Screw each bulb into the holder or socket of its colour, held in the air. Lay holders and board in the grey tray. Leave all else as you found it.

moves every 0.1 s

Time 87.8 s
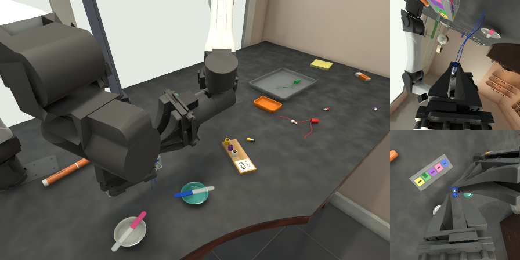C538 R475580337527585545584456533023 L473583339417516447556524420013

R500501500483445471500
R500500500483445471500
R500500499483445470500
R500501499483445470500
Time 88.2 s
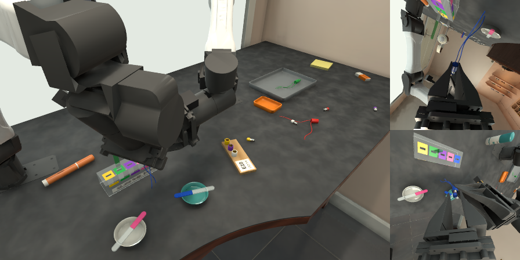C538 R475580337527585546520449583023 L473583339417516447556524420013

R501500500483445470500
R501499500483445470500
R501499500482445470500
R501499499482445470500
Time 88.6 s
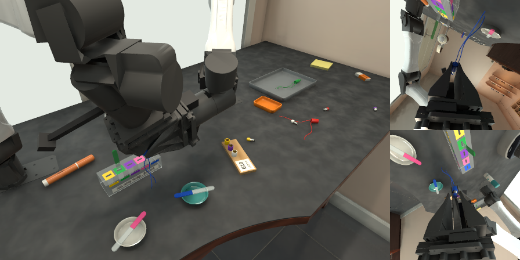C538 R475580337527585546442476578023 L473583339417516447556524420013

R501499499483445470500
R501500499483445470500
R501500500483445470500
R501500501485453474500
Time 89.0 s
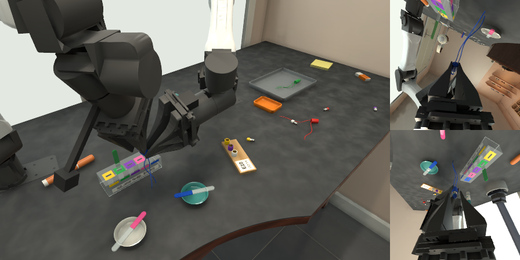C538 R475580336527584546404520519023 L473583339417516447556524420013

R501499502490469483500
R500499501495484491485
hold
hold
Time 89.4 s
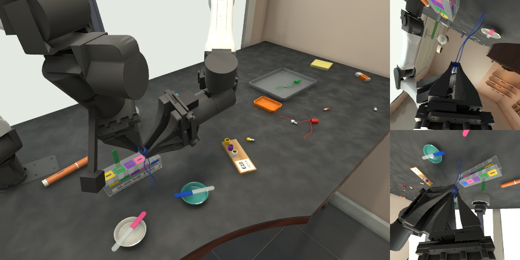C538 R476579337527584546407536489009 L473583339417516447556524420013

hold
R499501499503511506500
R499501499509530517497
R499501499514547526500
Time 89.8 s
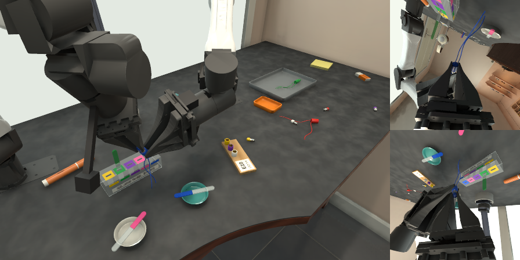C538 R476580337527584547404528505009 L473583339417516447556524420013

R499501499517555530500
R498501499517557531500
R498501500517556532500
R498501500517556531500
